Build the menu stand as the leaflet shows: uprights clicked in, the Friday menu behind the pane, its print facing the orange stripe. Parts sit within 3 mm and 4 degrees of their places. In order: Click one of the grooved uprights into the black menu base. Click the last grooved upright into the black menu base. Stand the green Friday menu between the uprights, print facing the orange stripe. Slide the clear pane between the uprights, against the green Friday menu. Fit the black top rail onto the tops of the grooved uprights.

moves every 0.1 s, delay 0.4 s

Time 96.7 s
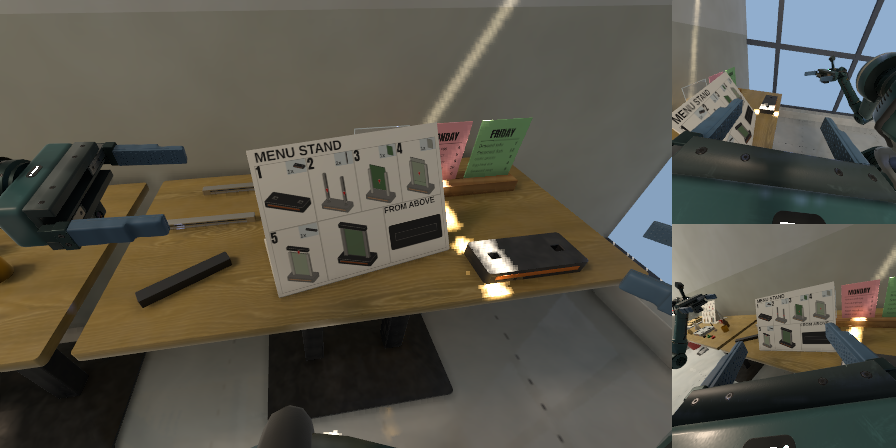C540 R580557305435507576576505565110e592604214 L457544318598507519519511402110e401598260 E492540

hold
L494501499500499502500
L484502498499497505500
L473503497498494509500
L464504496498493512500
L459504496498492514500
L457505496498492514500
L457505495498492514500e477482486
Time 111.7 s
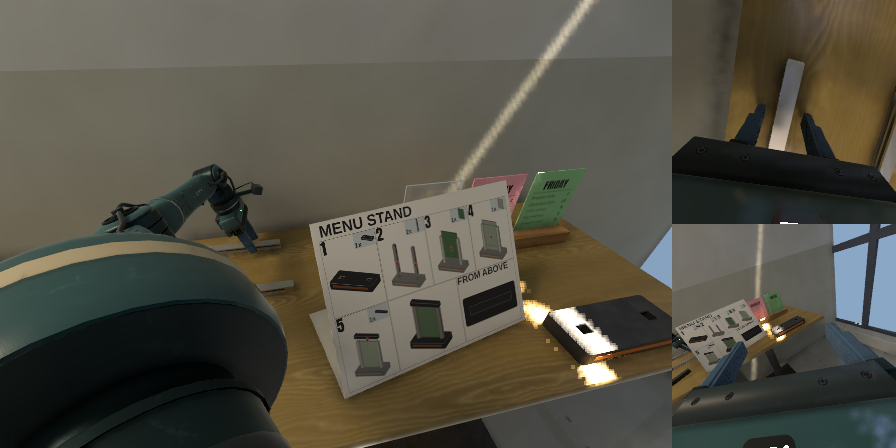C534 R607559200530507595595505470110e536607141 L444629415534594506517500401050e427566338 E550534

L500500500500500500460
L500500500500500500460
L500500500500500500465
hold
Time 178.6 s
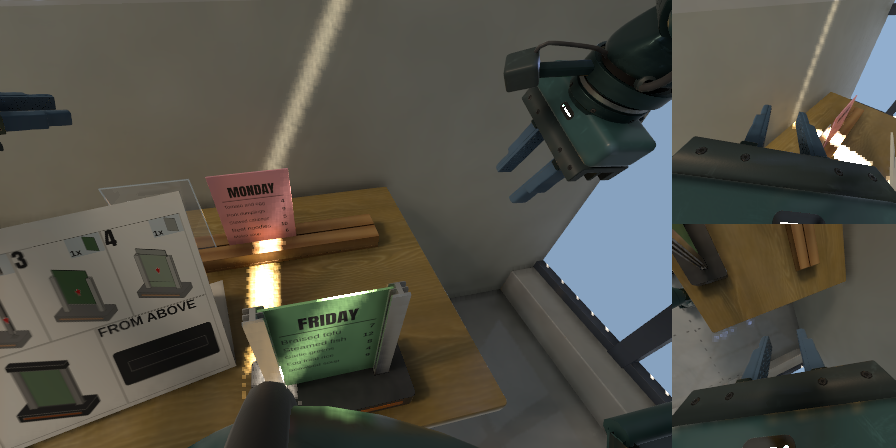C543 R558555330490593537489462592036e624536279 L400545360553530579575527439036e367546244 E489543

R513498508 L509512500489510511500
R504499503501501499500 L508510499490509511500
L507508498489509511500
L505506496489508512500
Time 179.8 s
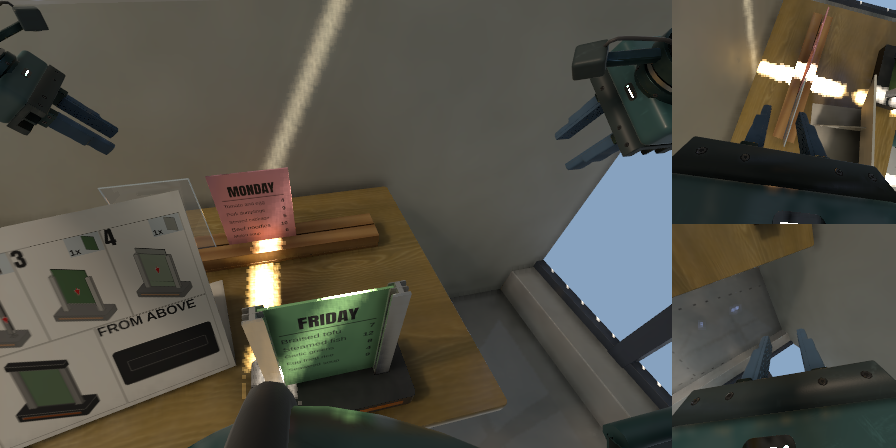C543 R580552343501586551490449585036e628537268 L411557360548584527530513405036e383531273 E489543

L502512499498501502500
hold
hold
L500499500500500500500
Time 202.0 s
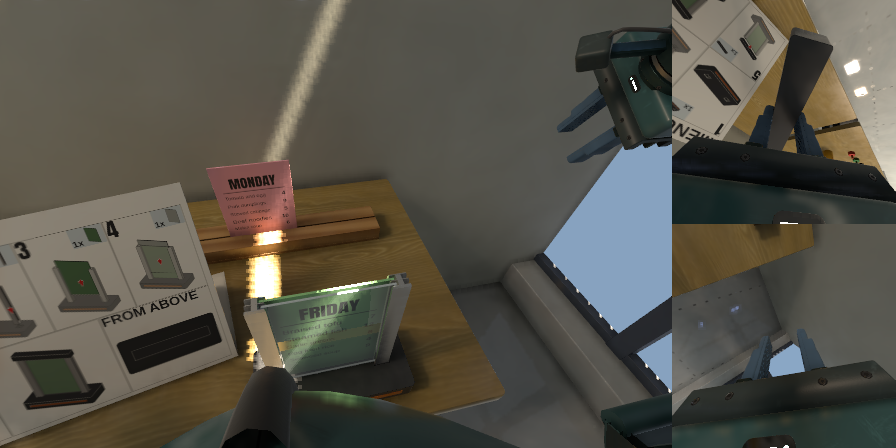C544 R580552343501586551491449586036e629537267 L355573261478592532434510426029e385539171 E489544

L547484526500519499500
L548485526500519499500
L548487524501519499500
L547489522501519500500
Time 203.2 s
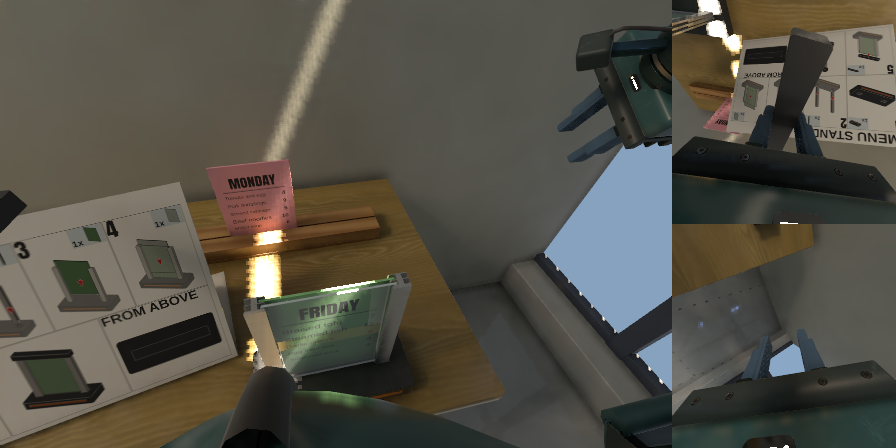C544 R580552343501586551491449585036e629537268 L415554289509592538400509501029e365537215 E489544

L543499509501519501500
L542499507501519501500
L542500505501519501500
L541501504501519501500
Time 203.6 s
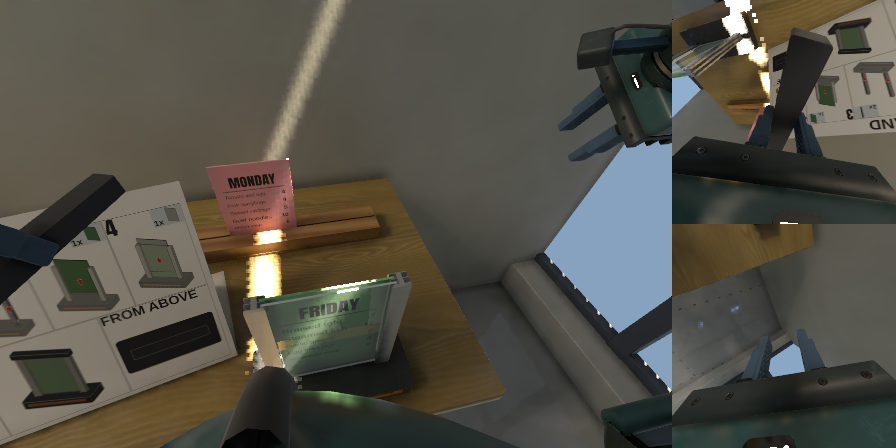C544 R580551343501586551491449586036e629537268 L434552294518592535405508529029e365534236 E489544

L540502502501519501500
L540502500501519501500
L540503499501518502500
L539503499500518502500e526494532
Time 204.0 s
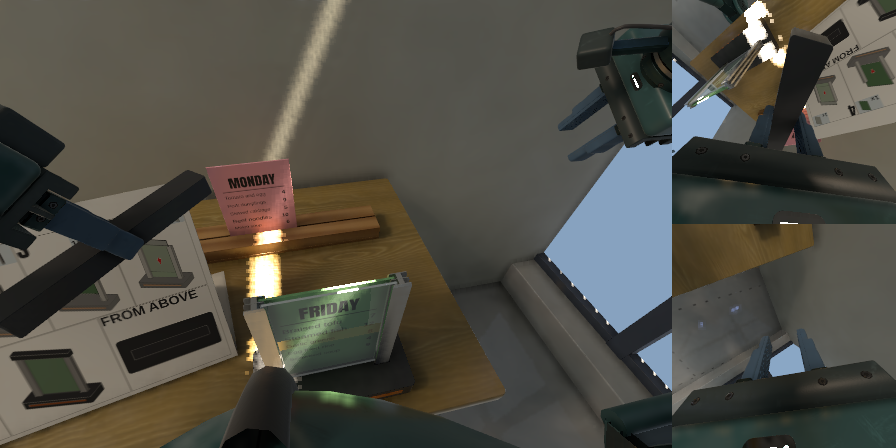C544 R580551343501586551491449585036e629537268 L452552297526592530417505555029e372532255 E489544

L539503498500519502500
L538503497501519502500
L537504497501519502500
L536504497500519501500
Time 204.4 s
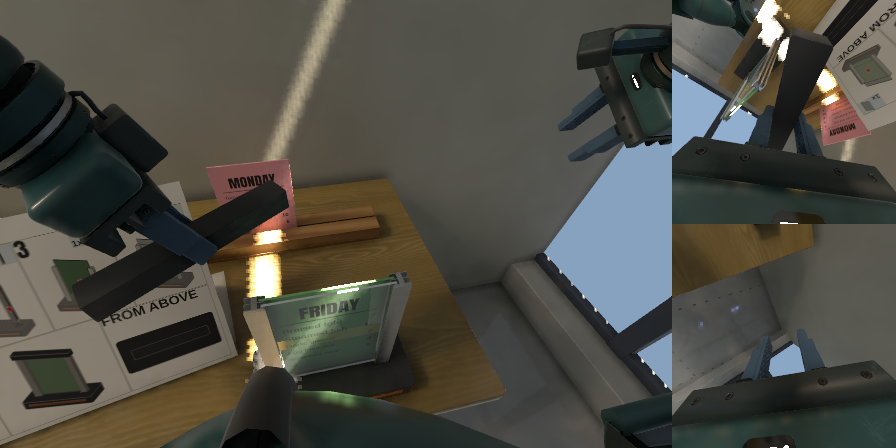C544 R580551343501586551491449586036e629537268 L467553297530592524432503574029e382531272 E489544

L535505497500518501500
L533507497500517502500
L523513498500512502500
L512518499500507501500
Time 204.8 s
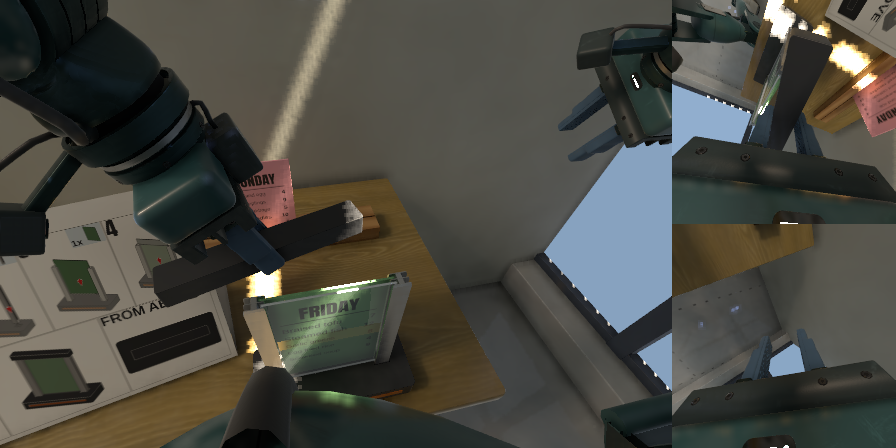C544 R580551343501586551491449586036e629537268 L485555295533593514459500591029e395529284 E489544

L504513499
hold
L500500500
hold
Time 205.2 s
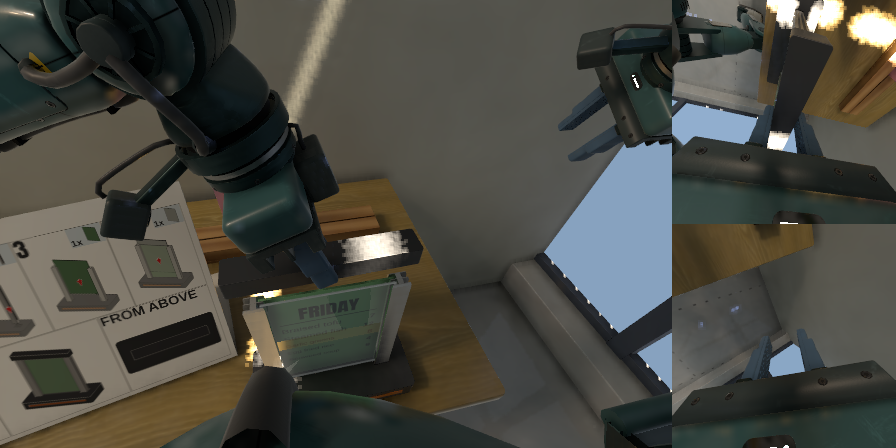C544 R580551343501586551491449586036e628537268 L497560294533594507479500598029e407530292 E489544

hold
L500502500
L500504499
L500506498
L500506498
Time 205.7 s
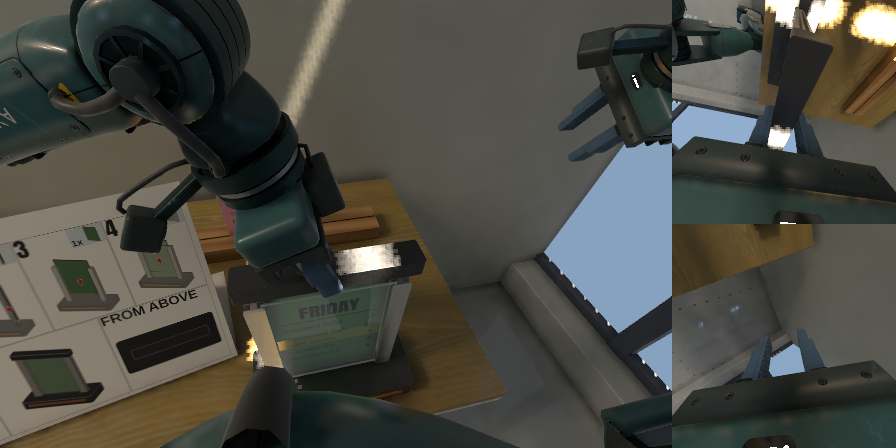C544 R580551343501586551491449585036e629537268 L498562294533594506481500598029e408533293 E489544

L500505499
L499505500
L499506500
L500506500
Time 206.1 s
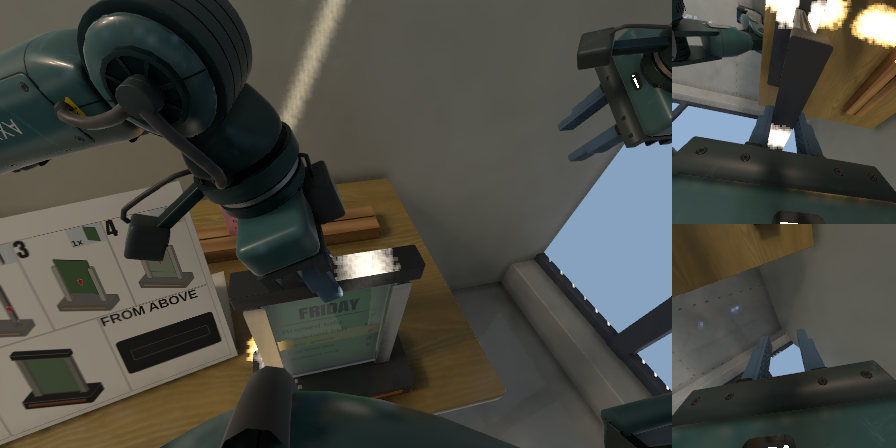C544 R580551343501586551491449586036e629537268 L498564294533594506481500598029e408533293 E489544

L500506500
L500505500
L500505500
L500506501
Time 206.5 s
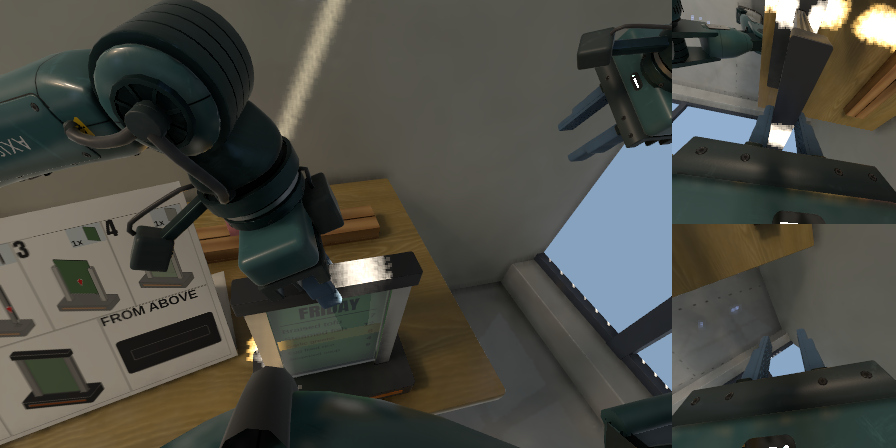C544 R580551343501586551491449586036e629537268 L498566293533594506481500598029e407535293 E489544

L500506501
L500506500
L500506500e498498499
L500500500500500500500e500500500
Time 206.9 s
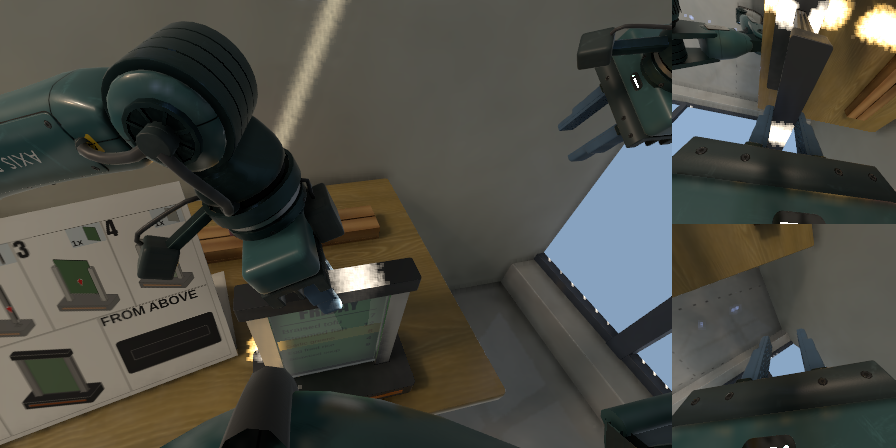C544 R580551343501586551491449585036e629537268 L498568293533594506481500598029e407536293 E489544

hold
hold
hold
hold
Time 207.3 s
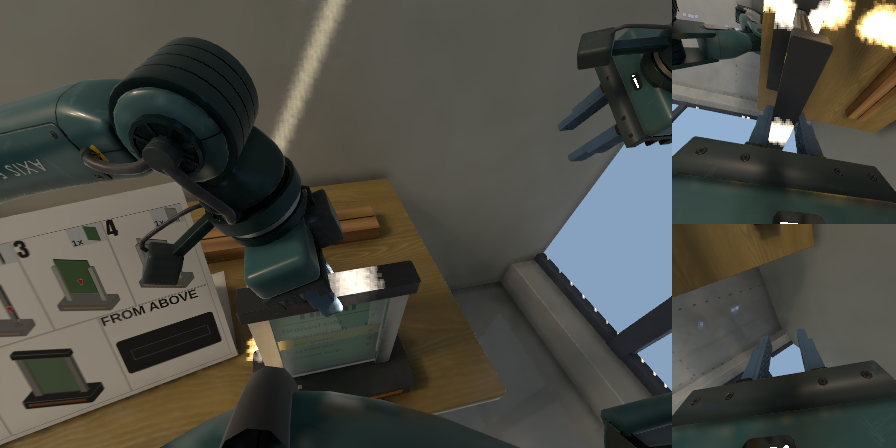C544 R580551343501586551491449585036e629537268 L498570294534594506481500598029e406537293 E489544

hold
L500500500500500500532
hold
hold
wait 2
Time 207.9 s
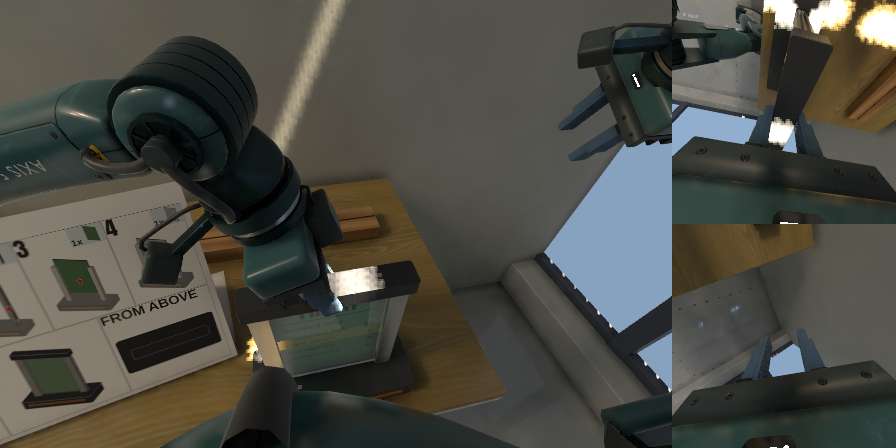C544 R580551343501586551491449585036e629537268 L498570293534594506481500598029e407538293 E489544

hold
hold
L498492500
L496480499
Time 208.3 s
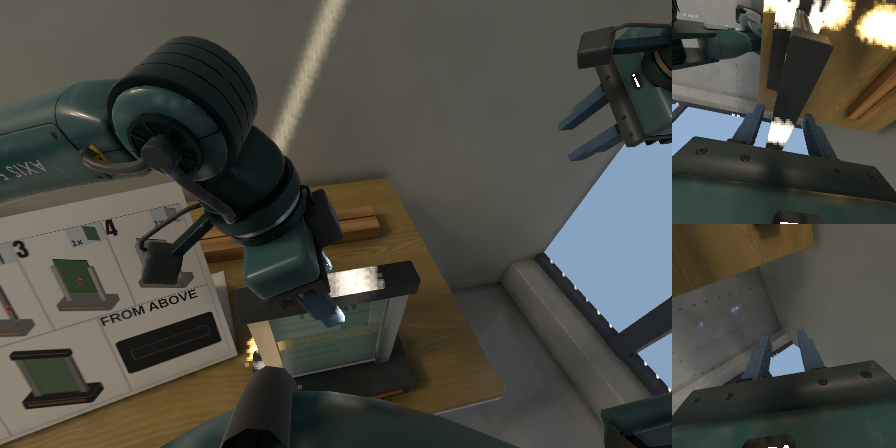C544 R580551343501586551491449585036e629537268 L498570293534594506481500598058e407538293 E489544

L495469499
L493461499
L491456498
L488453497
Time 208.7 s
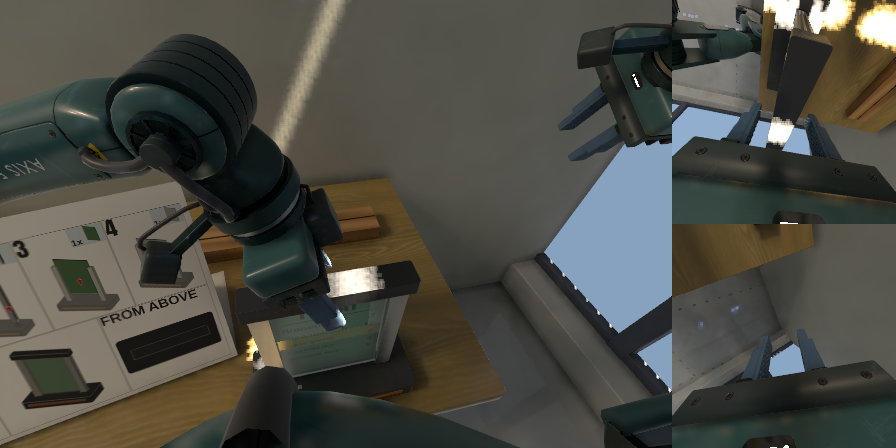C544 R580551343501586551491449586036e629537268 L497569293534594506481500598061e406537292 E489544

L487454497
L487455498
L489462498
L492472498e500482494
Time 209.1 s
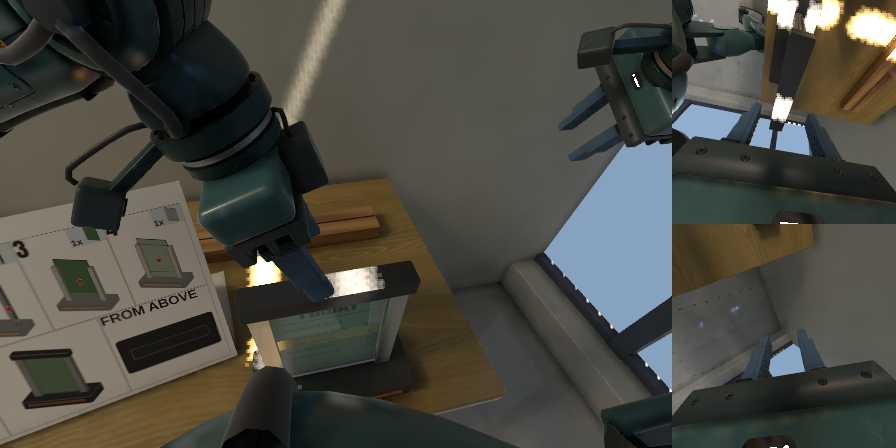C544 R580551343501586551491449585036e629537268 L494553293534594507481500598061e406529291 E489544

L496484499
hold
hold
hold
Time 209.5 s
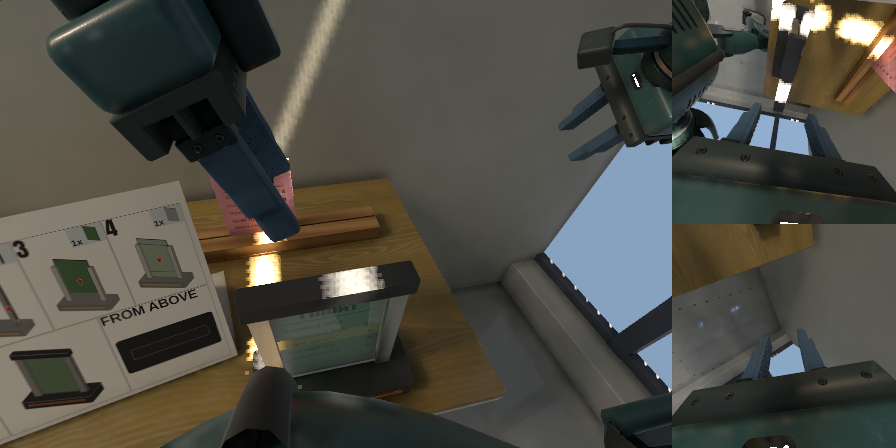C544 R580551343501586551491449585036e629537268 L489534292533594507481500598061e405519289 E489544

hold
hold
L500501500
hold
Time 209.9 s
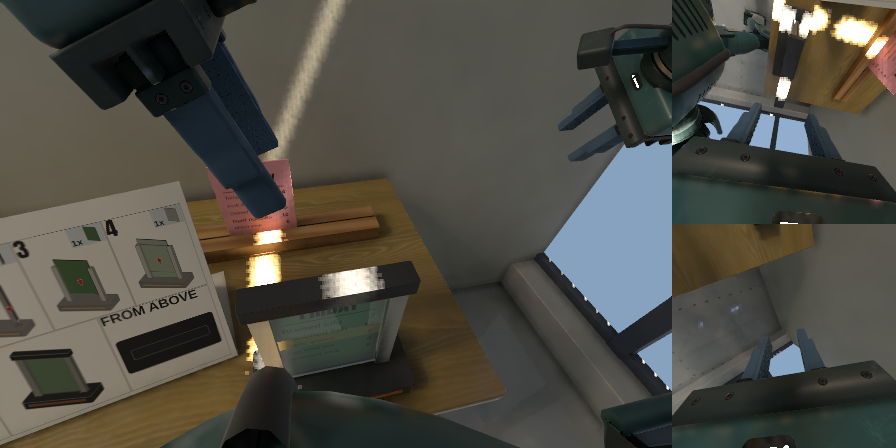C544 R580551343501586551491449586036e629537268 L488530292533594506481500598061e405517288 E489544

hold
hold
hold
hold
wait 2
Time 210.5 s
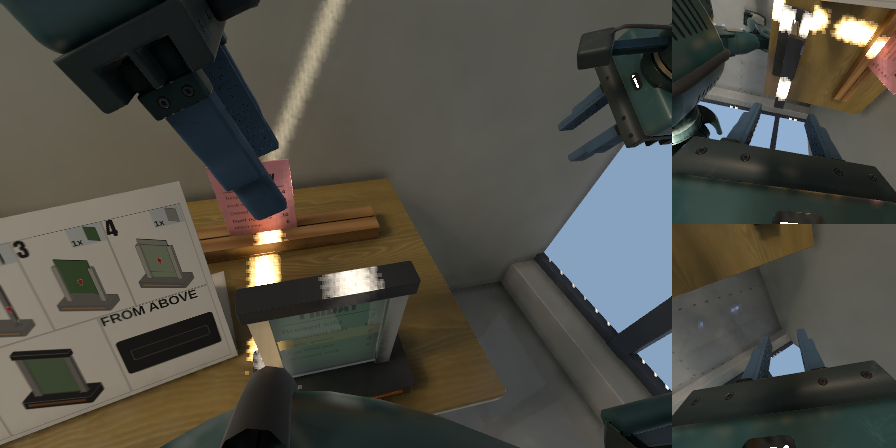C544 R580551343501586551491449586036e629537268 L488531292533594507481500598061e405517288 E489544

hold
hold
hold
hold
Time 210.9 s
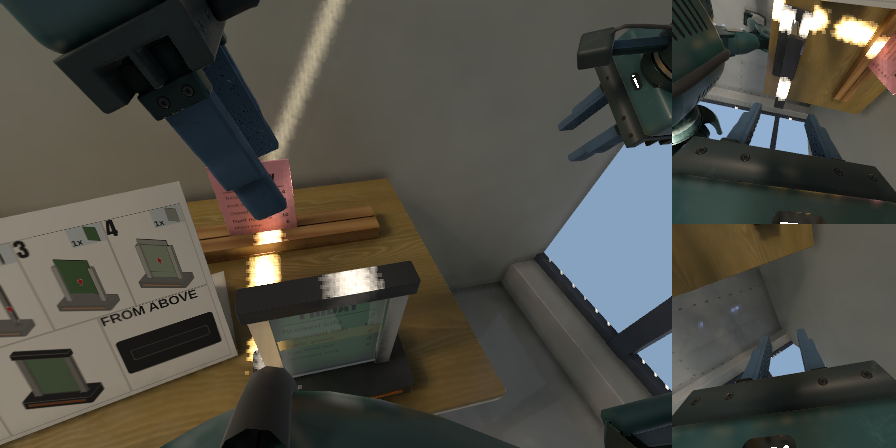C544 R580551343501586551491449585036e629537268 L488531292533594506481500598061e405517288 E489544

hold
hold
hold
hold
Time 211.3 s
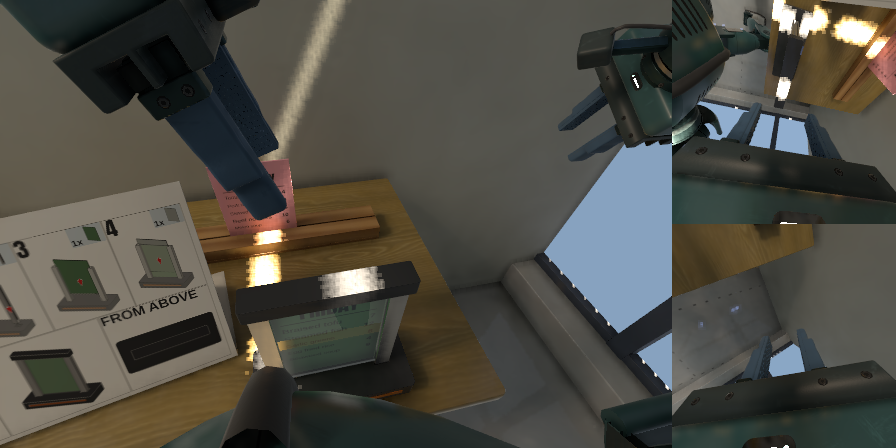C544 R580551343501586551491449585036e629537268 L488531292533594506481500598061e405517288 E489544

done
